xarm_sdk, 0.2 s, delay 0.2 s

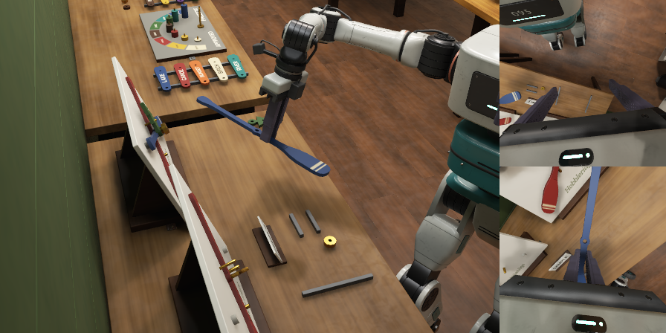R 464 -423 212, 25 -12 -96, -95 -20 -22, 15. L 350 130 434, 0 0 -100, 0 100 0, 128. Base. Camera 1249 396 997, -52 -59 -61, -74 68 -3
right.set_servo_cartesian([463.9, -422.8, 212.4, -167.1, -9.6, -80.4])
right.set_gripper_position(99)
left.set_servo_cartesian([349.8, 129.9, 433.6, -180.0, 0.0, -179.9])
left.set_gripper_position(850)
base.move(0.0, 0.0, 0.0)

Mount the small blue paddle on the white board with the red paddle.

right.set_servo_cartesian([482.3, -379.4, 236.9, -165.3, -18.1, -66.3])
right.set_gripper_position(6)
left.set_servo_cartesian([349.7, 130.0, 433.7, -180.0, 0.0, -179.9])
